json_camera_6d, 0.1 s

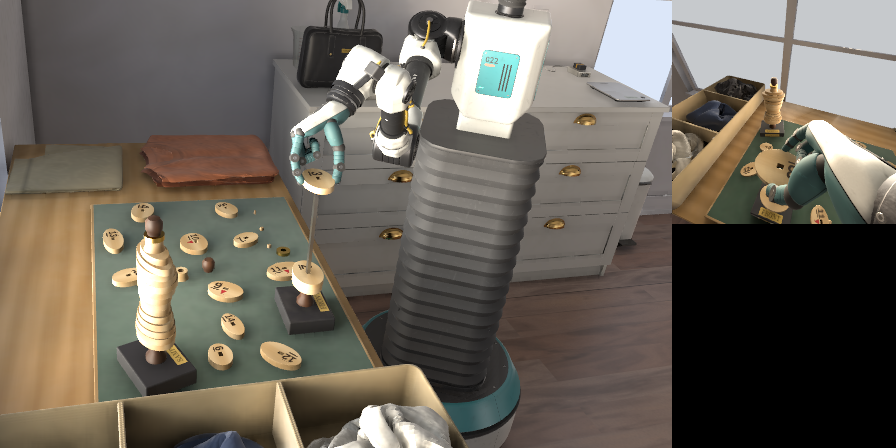R -33 -84 1226, 5 100 0, -95 5 -30, 33, tips 16 12 124, 16 77 125, 7 45 63, -10 42 56, -22 42 51. Base. Camera 822, 11 -87 -47
{"arm": {"position": [-0.033, -0.084, 1.226], "rotation": [0.302, -0.019, -0.953, -0.952, 0.048, -0.303], "gripper": 0.033, "thumb": [0.016, 0.012, 0.124], "index": [0.016, 0.077, 0.125], "middle": [0.007, 0.045, 0.063], "ring": [-0.010, 0.042, 0.056], "little": [-0.022, 0.042, 0.051]}, "base": [0.000, 0.000, 0.000]}

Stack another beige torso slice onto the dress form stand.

{"arm": {"position": [-0.033, -0.081, 1.228], "rotation": [0.302, -0.019, -0.953, -0.952, 0.048, -0.302], "gripper": 0.018, "thumb": [0.018, 0.039, 0.119], "index": [0.018, 0.050, 0.118], "middle": [0.007, 0.045, 0.063], "ring": [-0.011, 0.042, 0.056], "little": [-0.022, 0.042, 0.051]}, "base": [0.000, 0.000, 0.000]}
